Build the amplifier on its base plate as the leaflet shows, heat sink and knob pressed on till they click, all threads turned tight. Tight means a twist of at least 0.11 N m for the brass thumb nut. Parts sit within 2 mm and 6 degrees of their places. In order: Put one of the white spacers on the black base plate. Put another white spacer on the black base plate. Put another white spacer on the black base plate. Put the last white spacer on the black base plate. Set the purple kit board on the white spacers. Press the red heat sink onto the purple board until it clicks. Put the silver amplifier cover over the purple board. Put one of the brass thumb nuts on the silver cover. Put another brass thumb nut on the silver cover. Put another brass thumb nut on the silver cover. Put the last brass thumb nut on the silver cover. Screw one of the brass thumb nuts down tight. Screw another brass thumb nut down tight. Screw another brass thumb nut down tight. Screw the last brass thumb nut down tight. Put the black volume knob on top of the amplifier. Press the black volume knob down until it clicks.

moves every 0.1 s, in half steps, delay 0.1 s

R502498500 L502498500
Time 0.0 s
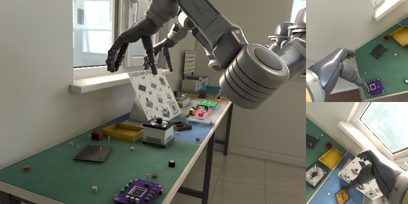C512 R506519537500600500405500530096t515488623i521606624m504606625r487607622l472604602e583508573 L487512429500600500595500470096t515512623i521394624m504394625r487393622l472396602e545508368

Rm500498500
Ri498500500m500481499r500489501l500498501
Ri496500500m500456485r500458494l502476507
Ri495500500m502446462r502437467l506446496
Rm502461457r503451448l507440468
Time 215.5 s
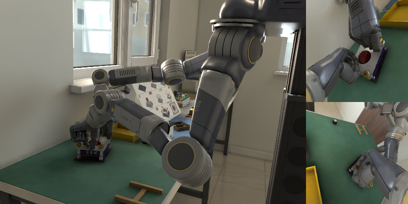C512 R460583481500600500529500404005t519533606i518561608m507544571r490540563l479539557e521522522 L447585457492599507573511433000t518460603i521450606m507455563r490457556l478458551e520556380

Rt494499500i505501500
Rt490501500i509498500
Rt490502500i510496500
Rt494503500i505495500
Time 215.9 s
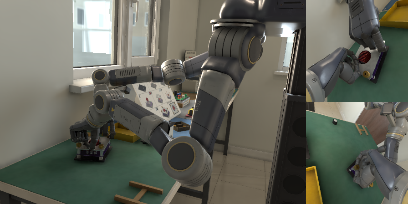C512 R460583481500600500529500404006t509532606i527562608m507544571r490540563l479539557e522522522 L447585457492599507573511433000t518460603i521450606m507455563r490457556l478458551e520556380

Rt500506499i500494498
Rt504509498i495492497
Rt506509498i495492497
Rt506505499
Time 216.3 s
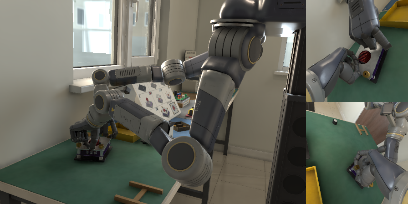C512 R460583481500600500529500404000t509538605i527557608m507544571r490540563l479539557e522522522 L447585457492599507573511433000t518460603i521450606m507455563r490457556l478458551e520556380

Ri496494497
Rt507504497
Ri496494496
Rt507505497i496494496
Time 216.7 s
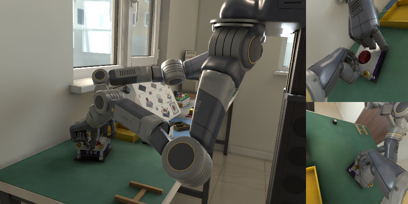C512 R460583481500600500529500404000t512536606i524558608m507544571r490540563l479539557e521522522 L447585457492599507573511433000t518460603i521450606m507455563r490457556l478458551e520556380

Rt507506497i496494496
Rt507507496i497494496
Rt506507496
hold
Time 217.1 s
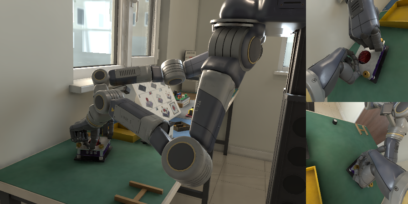C512 R460583481500600500529500404002t517535606i519559608m507544571r490540563l479539557e521522522 L447585457492599507573511433000t518460603i521450605m507455563r490457556l478458551e520556380

Rt502498500i499502500
Rt502497500i499505500
Rt501497500
Rt496499500i503502500
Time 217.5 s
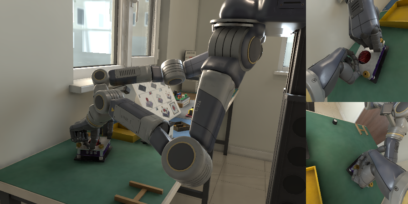C512 R460583481500600500529500404007t519532606i518563608m507544571r490540563l479539557e521522522 L447585457492599507573511433000t518460603i521450606m507455563r490457556l478458551e520556380

Rt491500500i507499500
Rt489502500i510497500
Rt492503500i507496499
Rt498504500i502494499
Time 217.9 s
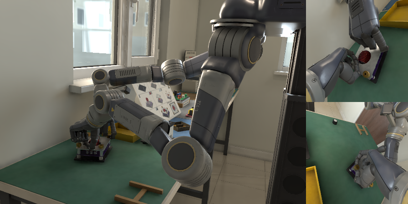C512 R460583481500600500529500404004t508533606i528561608m507544571r490540563l479539557e522522522 L447585457492599507573511433000t518460603i521450606m507455563r490457556l478458551e520556380

Rt503507499i497492498
Rt506509497i495491497
Rt506506498
Ri496494497
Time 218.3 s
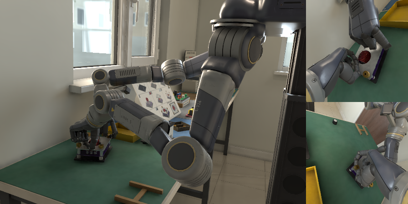C512 R460583481500600500529500404000t510537606i527557608m507544571r490540563l479539557e522522522 L447585457492599507573511433000t518460603i521450606m507455563r490457556l478458551e520556380

Rt506505498i495494497
Rt506505497i495494496
Rt507505497i496494496
Rt507506496i497494496
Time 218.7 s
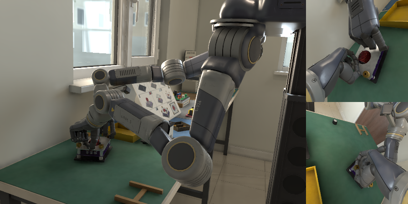C512 R460583481500600500529500404001t513535606i523558608m507544571r490540563l479539557e521522522 L447585457492599507573511433000t518460603i521450606m507455563r490457556l478458551e520556380

Rt507506496i497494496
Rt506507496
hold
Rt502499500i499501500
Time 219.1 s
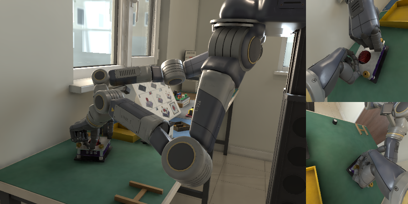C512 R460583481500600500529500404002t518534606i519559608m507544571r490540563l479539557e521522522 L447585457492599507573511433000t518460603i521450605m507455563r490457556l478458551e520556380

Rt502498500i499504500
Rt502497500i499504500
Rt498498499i501503499
Rt493499500i506500500
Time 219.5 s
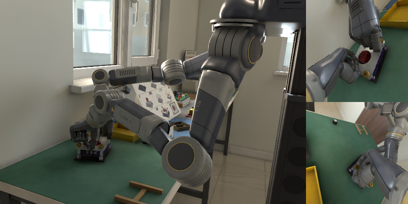C512 R460583481500600500529500404007t519531606i518564608m507544571r490540563l479539557e522522522 L447585457492599507573511433000t518460603i521450606m507455563r490457556l478458551e520556380

Rt489501500i509498500
Rt490502500i509496500
Rt495504500i504495500
Rt501506499i499493498
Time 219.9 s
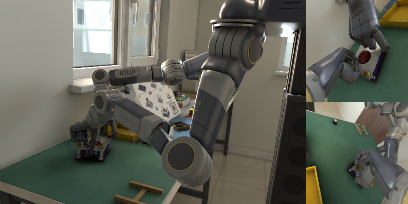C512 R460583481500600500529500404004t507533606i529560608m507544571r490540563l479539557e522522522 L447585457492599507573511433000t518460603i521450606m507455563r490457556l478458551e520556380

Rt505509498i495491497
Rt506507498
Rt506505498i496494497
hold
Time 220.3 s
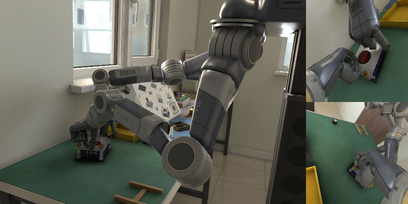C512 R460583481500600500529500404000t509537606i526557608m507544571r490540563l479539557e522522522 L447585457492599507573511433000t518460603i521450606m507455563r490457556l478458551e520556380

Rt507505497i496494496
Rt507505497i496494496
Rt507505497i495494496
Rt507506497
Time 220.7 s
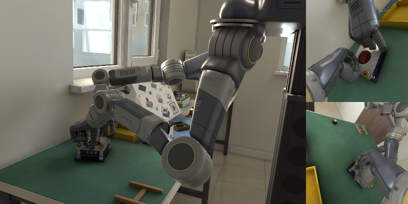C512 R460583481500600500529500404001t513535606i522558608m507544571r490540563l479539557e521522522 L447585457492599507573511433000t518460603i521450606m507455563r490457556l478458551e520556380

Rt506507496i497493496
Rt505507496
Rt503499500i499500500
Rt503498500i500503500
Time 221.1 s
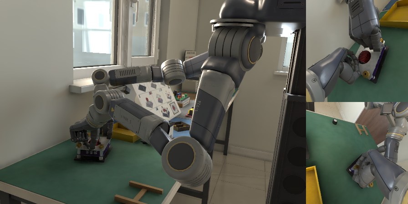C512 R460583481500600500529500404003t518534606i518560608m507544571r490540563l479539557e521522522 L447585457492599507573511433000t518460603i521450606m507455563r490457556l478458551e520556380

Rt502497499i500505499
Rt499498499
Rt495499500i504501500
Rt490501500i508498500
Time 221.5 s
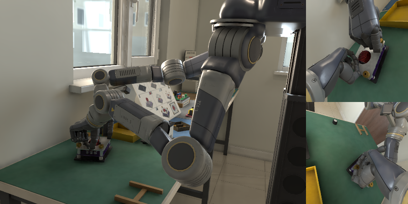C512 R460583481500600500529500404008t517531605i519564608m507544571r490540563l479539557e522522522 L447585457492599507573511433000t518460603i521450606m507455563r490457556l478458551e520556380

Rt489502500i510496500
Rt493503500i507496500
Rt499505500i501494499
Rt504508499i496492498
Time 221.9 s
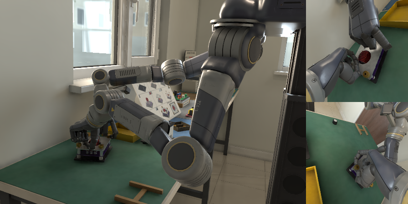C512 R460583481500600500529500404002t508535606i529559608m507544571r490540563l479539557e522522522 L447585457492599507573511433000t518460603i521450606m507455563r490457556l478458551e520556380

Rt506509498i494491497
Rt506505498
Ri496493497
Rt506504497i496494496
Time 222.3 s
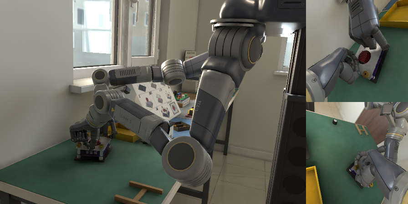C512 R460583481500600500529500404000t510537606i526557609m507544571r490540563l479539557e521522522 L447585457492599507573511433000t518459603i521450606m507455563r490457556l478458551e520556380

Rt507505497
Rt507505497i496494496
Rt507506497i496494496
Rt507507496
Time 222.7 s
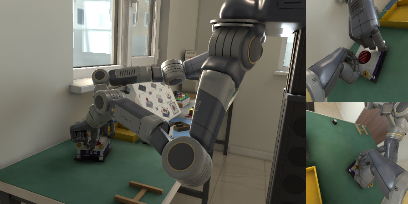C512 R460583481500600500529500404001t515535606i521559608m507544571r490540563l479539557e521522522 L447585457492599507573511433000t518460603i521450606m507455563r490457556l478458551e520556380

hold
Rt505507496
Rt502499500i499501500
Rt502497500i499504500
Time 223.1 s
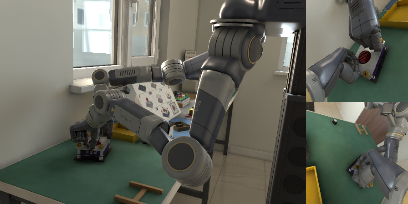C512 R460583481500600500529500404003t518534606i519560608m507544571r490540563l479539557e521522522 L447585457492599507573511433000t518460603i521450606m507455563r490457556l478458551e520556380

Ri499504500
Rt497498499i502503499
Rt492500500i507500500
Rt489502500i510497500
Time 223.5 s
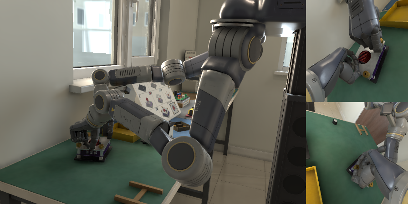C512 R460583481500600500529500404008t516531605i521564608m507544571r490540563l479539557e522522522 L447585457492599507573511433000t518460603i521450606m507455563r490457556l478458551e520556380

Rt490502500i508496500
Rt496504500i503495499
Rt502507499i497493498
Rt506509498i495491497
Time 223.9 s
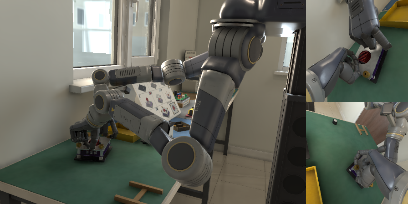C512 R460583481500600500529500404000t508536606i527558607m507544571r490540563l479539557e522522522 L447585457492599507573511433000t518460603i521450606m507455563r490457556l478458551e520556380

Rt507506498
R500502502i496493497
hold
Rt506505497i495494496
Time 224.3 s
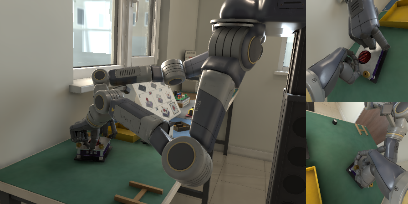C512 R460583481500600500529500404000t511537606i526558608m507544571r490540563l479539557e521522522 L447585457492599507573511433000t518459603i521450606m507455563r490457556l478458551e520556380

Rt507505497
Rt507505497i496494496
Rt507506496i497494496
hold
